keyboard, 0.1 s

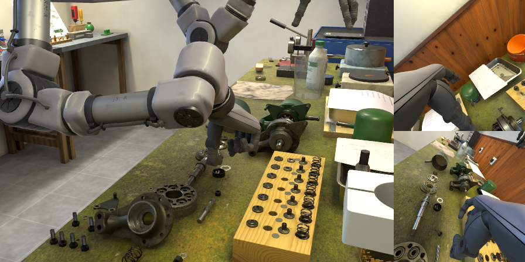R 59 325 692, -3 100 0, 69 2 72, 22, tips 15 21 108, 23 72 109, 5 44 74, -11 41 66, -27 38 60. L 286 84 920, 0 100 0, -93 0 36, 96, tips 15 12 123, 26 -105 124, 5 -106 125, -16 -106 122, -40 -102 103. Base. Camera 405, 0 35 94, 100 0 0

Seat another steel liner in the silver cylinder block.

R> d21 f1 w4 q2
